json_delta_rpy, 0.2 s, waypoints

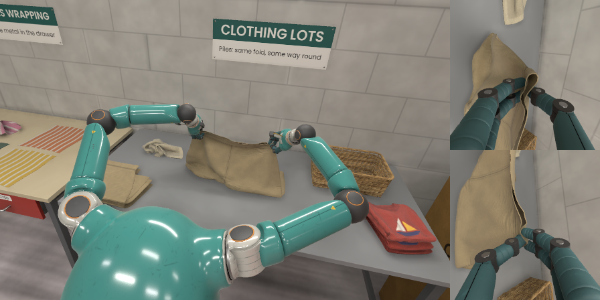R 670 -269 257, 65 45 -61, 68 0 73, 0, tips 0 -6 146, 12 2 147, -12 5 147. L 673 65 261, 71 0 -70, 70 0 71, 0, tips 0 7 147, 12 -6 148, -12 -5 148. Base. Camera -359 -259 828, 84 17 -52, 22 -97 4

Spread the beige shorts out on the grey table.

{"right": {"position": {"x": -22.4, "y": -0.3, "z": -35.0}, "rotation": {"roll": 1.2, "pitch": 0.9, "yaw": 1.5}, "thumb": {"thumb_x": 0.0, "thumb_y": 26.6, "thumb_z": -16.7}, "index": {"index_x": 0.0, "index_y": -22.0, "index_z": -12.4}, "middle": {"middle_x": 0.0, "middle_y": -20.3, "middle_z": -11.2}}, "left": {"position": {"x": -20.7, "y": 0.6, "z": -35.1}, "rotation": {"roll": 0.1, "pitch": 0.7, "yaw": 0.0}, "thumb": {"thumb_x": 0.0, "thumb_y": -29.9, "thumb_z": -18.5}, "index": {"index_x": 0.0, "index_y": 23.9, "index_z": -12.7}, "middle": {"middle_x": 0.0, "middle_y": 23.3, "middle_z": -12.4}}, "base": {"forward": 0.0, "left": 0.2, "turn_left": 0.0}}
